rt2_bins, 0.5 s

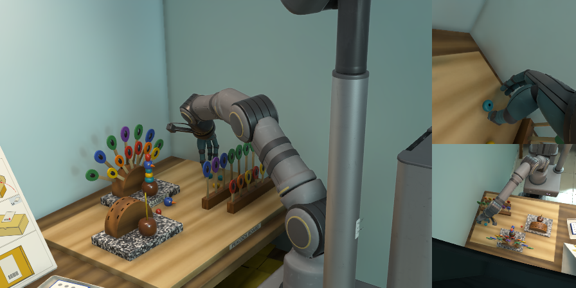R 565 -307 73, 0 0 -100, 26 -97 0, 46, tips 13 10 104, 17 69 105, 3 69 106. Base. Camera -407 950 717, 56 -75 -35, -81 -59 -2

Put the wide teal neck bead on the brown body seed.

0 128 127 100 128 128 128 140 128 130 128 128 125 128 128 125 128 128 128 128
